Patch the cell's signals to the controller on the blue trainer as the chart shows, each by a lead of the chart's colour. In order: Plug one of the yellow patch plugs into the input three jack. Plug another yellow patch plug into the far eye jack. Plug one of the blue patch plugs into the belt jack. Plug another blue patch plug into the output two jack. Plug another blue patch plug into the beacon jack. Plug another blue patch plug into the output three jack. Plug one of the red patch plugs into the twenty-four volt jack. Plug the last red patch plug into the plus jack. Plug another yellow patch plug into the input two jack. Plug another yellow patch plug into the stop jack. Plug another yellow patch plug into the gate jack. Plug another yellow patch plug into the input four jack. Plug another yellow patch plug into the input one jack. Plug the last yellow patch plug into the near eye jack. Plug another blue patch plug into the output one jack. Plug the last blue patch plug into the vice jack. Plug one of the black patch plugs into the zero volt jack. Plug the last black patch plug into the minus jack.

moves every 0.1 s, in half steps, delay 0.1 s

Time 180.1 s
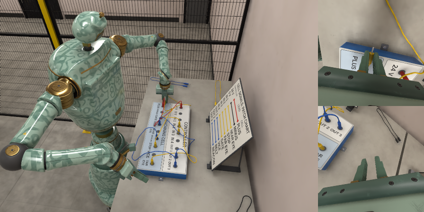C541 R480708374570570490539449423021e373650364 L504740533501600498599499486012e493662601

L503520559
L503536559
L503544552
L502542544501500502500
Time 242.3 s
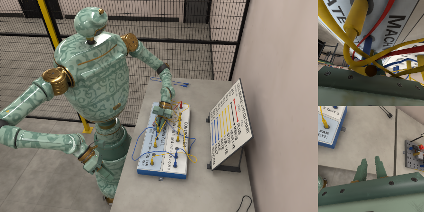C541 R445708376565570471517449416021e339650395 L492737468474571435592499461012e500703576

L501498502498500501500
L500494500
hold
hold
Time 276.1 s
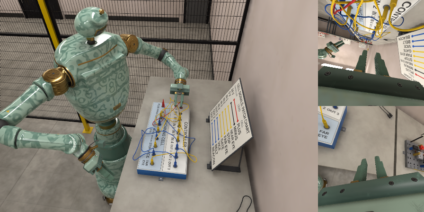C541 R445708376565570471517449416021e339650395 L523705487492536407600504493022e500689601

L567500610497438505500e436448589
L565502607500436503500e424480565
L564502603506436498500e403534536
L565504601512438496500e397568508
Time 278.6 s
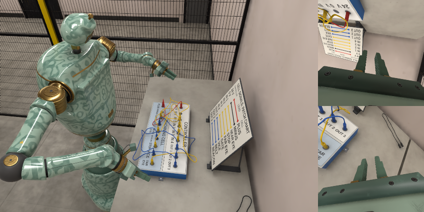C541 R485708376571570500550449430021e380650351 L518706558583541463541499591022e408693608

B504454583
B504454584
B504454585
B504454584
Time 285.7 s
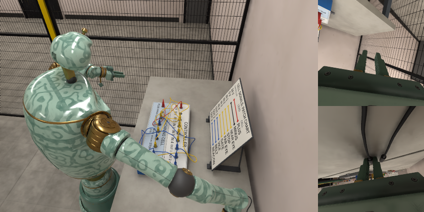C541 R550751320466570437588500453011e512668348 L433706568582541540456499590022e324693516

R489466563510492500500
R484482599519488498500
R483492621524486499500
R483494623528484500500
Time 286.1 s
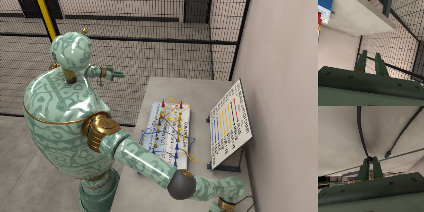C541 R548745336472576441591503459011e511660342 L433706567582541540456499590022e324693516

R484482618528484500500
R484464612528486500500
R485448606526486500500
R485436604526486500500
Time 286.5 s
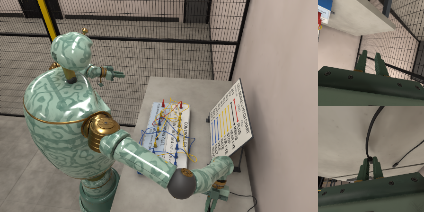C541 R545740361478587455596509472011e511656341 L433706567582541540456499590022e324693516

R487432602526486500500
R487434602526486500500
R488438607528486500500
R486442611528486500500
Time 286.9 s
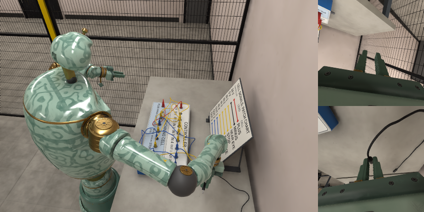C541 R542726383484594470598512485011e513653342 L433706567582541540456499590022e324693516

R486450614530486502500
R485456619531486501500
R485462619533486500500
R483464621533486500500
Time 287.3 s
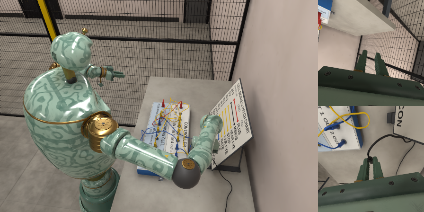C541 R539715408486598489599514498011e516652350 L433706567582541540456499590022e324693516

R485464622534486501500
R485466622534486501500
R486474624536486500500
R484484628536486500500
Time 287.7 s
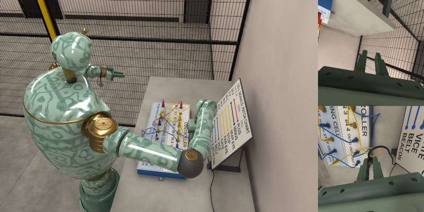C541 R536709430486599508599513510011e519653357 L433706567582541540456499590022e324693516

R484492628537488501500
R484494628537488501500
R484496628537488501500
R485498629537490501500
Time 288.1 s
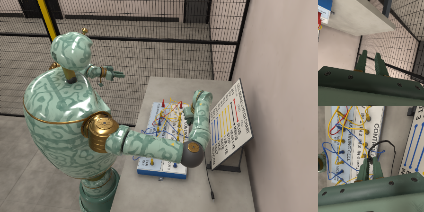C541 R532706461482592534596509525011e522660374 L433706568582541540456499590022e324693516

R484500628535490503500
R484502628535492503500
R485512622534492504500
R486530614531494504500
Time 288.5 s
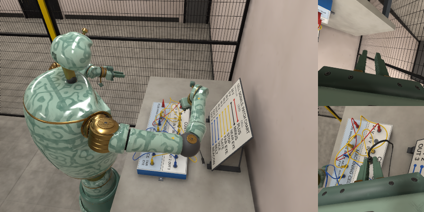C541 R529706485477583552594505533011e521666387 L433706568582541540456499590022e324693516

R490564587524496501500
R494592556516500500500
R497594528
R500578510
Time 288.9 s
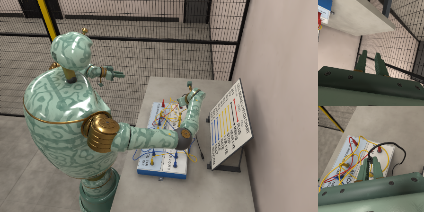C541 R527717504473572564593502537011e515676401 L433706568582541540456499590022e324693516

R501546502
R500518500
hold
hold
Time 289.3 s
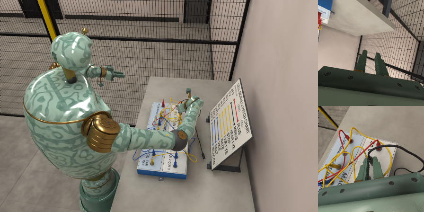C541 R527728505474572565593501536011e512681403 L433706568582541540456499590022e324693516

R500510500502500499500
R500518503
R500518503
R498512501
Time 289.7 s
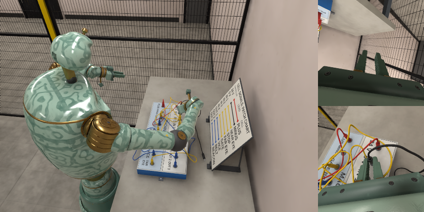C541 R527730505474572565593501536011e512682404 L433706568582541540456499590022e324693516

R500510500
R500510500
R500510500
R499512498
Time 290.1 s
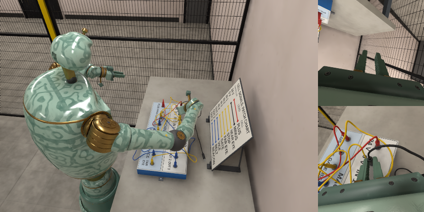C541 R527733506474571565593500536011e511683405 L433706568582541540456499590022e324693516

hold
hold
hold
R500514497500498500500
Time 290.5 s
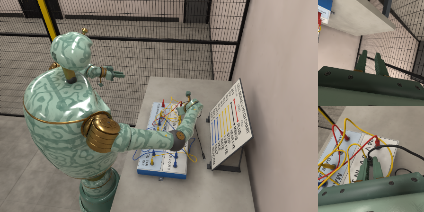C541 R527734506475571566593500536011e510683405 L433706568582541540456499590022e324693516

R500522497
R500520497500500500500
R500514497500502500500
R500512497
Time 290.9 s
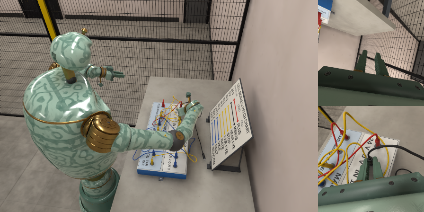C541 R527735506474570566593500537011e510684405 L433706567582541540456499590022e324693516

hold
hold
R500518497496500498500
R500522497
hold
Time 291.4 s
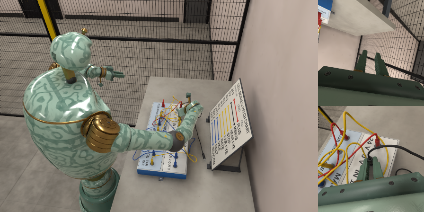C541 R527735506474570567593500537011e510685405 L433706567582541540456499590022e324693516

R500520497494500499500
hold
R500512497
R500508497499500498500
